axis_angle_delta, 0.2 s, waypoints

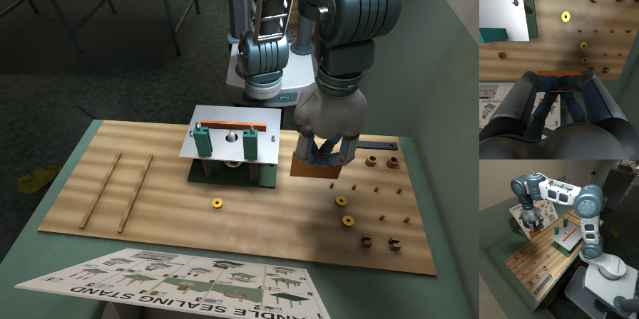R 590 132 1088, 1 0 -100, 75 66 1, 3, tips 0 -10 156, 10 0 156, 0 12 156, -12 0 156. Base. Camera 927 31 1500, -61 -9 -78, -7 100 -6

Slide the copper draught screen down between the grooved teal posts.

position: -2.1 -4.5 2.9; rotation: -0.45 0.89 -0.05 0.5; gripper: 0.0; thumb: 0.0 2.1 -1.4; index: -3.1 -0.1 -2.4; middle: 0.1 -3.0 -2.1; ring: 3.0 -0.1 -2.2
base: 0.0 0.0 0.0
